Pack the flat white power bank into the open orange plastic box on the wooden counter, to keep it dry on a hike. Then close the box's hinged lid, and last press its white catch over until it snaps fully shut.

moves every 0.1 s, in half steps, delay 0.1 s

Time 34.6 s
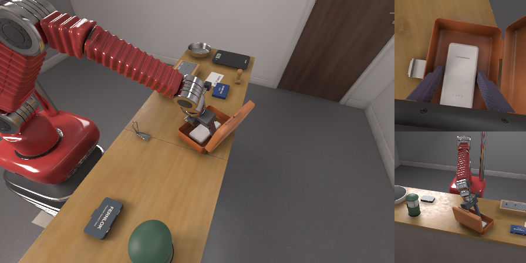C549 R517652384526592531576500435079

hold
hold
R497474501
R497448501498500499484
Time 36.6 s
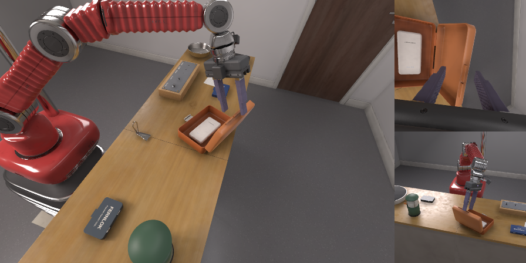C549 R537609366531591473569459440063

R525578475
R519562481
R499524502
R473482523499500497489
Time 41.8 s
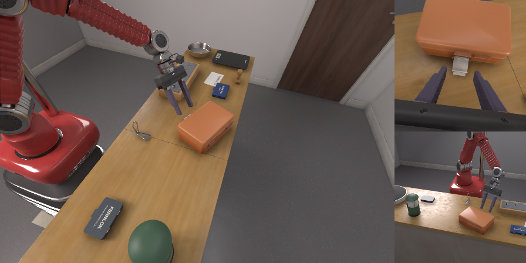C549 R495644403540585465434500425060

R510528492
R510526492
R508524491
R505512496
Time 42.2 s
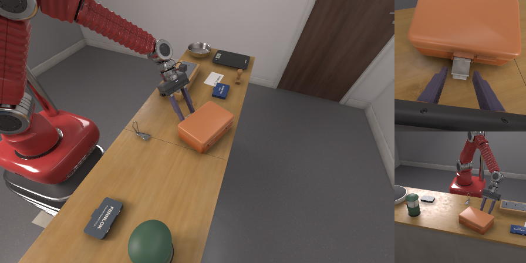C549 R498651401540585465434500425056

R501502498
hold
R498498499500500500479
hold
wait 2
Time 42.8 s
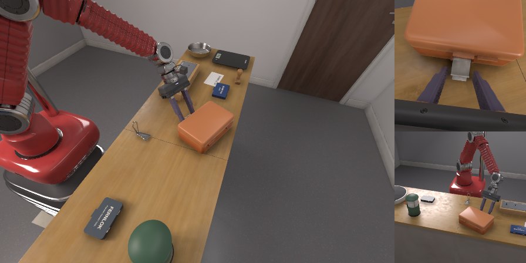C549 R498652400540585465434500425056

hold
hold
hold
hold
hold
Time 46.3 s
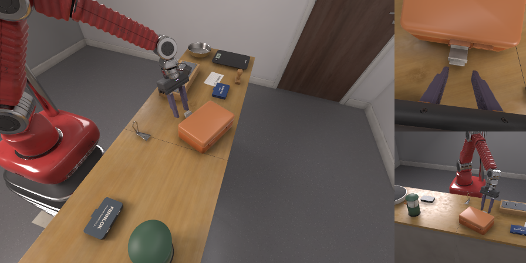C549 R490649403524595479435500424051

R495492478484500480500
R506482480490502489500
R512472481
R515466483498500499500
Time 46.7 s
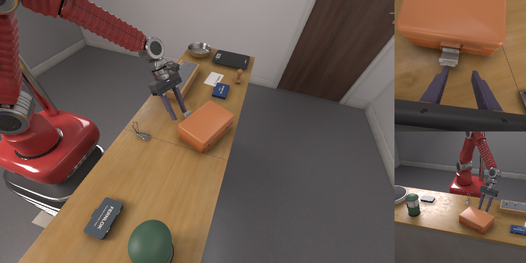C549 R489648399537587468435500424051

R516470486
R512480489
R512486489
R512486489
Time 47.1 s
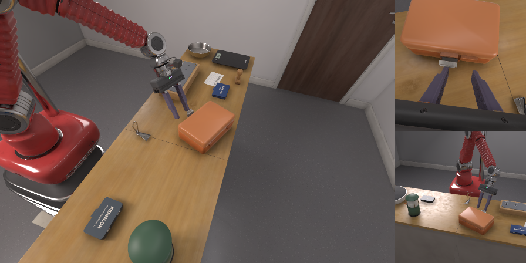C549 R492642396538587468435500424051

R513488487
R512490489
R509494494
hold
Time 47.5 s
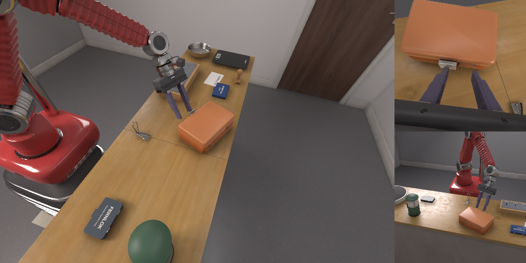C549 R495640393538587468435500424051

hold
hold
R486488510
R475474522500500500540
R469450528500500500540
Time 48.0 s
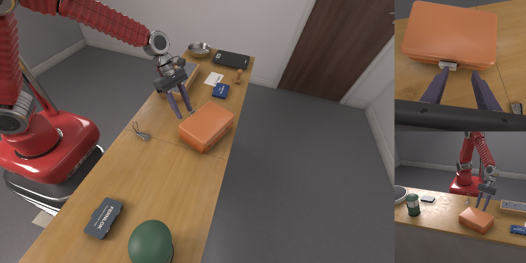C549 R494639394538587468435500424051

R470432526500500500540
R471418524500500500540
R475414522500500500540
R476416520500500500540
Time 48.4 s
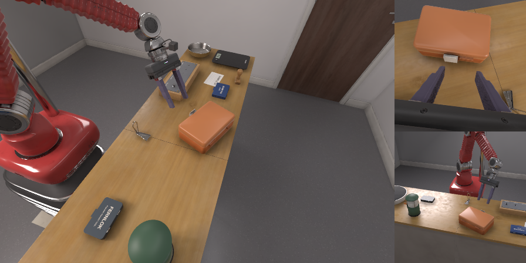C549 R488626399538587468435500424072

R479422518499500502540
R483436515499500502538
R489454510
R492474505
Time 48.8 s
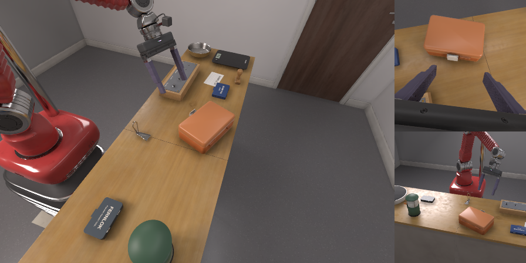C549 R484610403538587467435500424108

hold
hold
hold
hold
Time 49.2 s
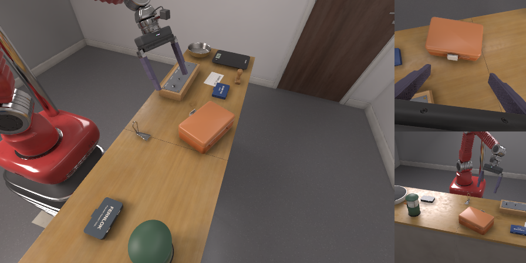C549 R483607404538587467435500424128

hold
hold
hold
hold
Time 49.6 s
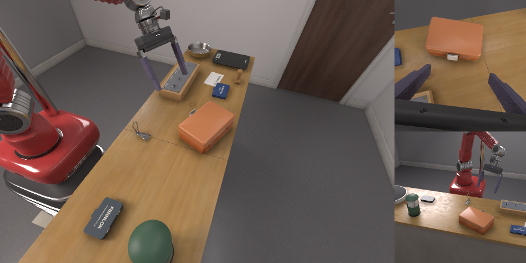C549 R483607404538587467435500424128

hold
hold
hold
hold
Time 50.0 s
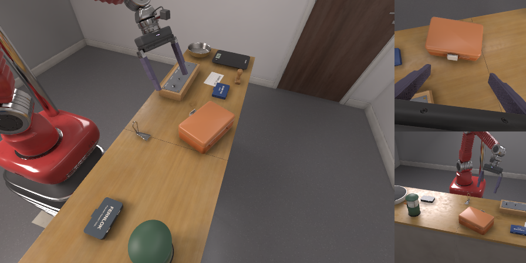C549 R483607404538587467435500424128

done
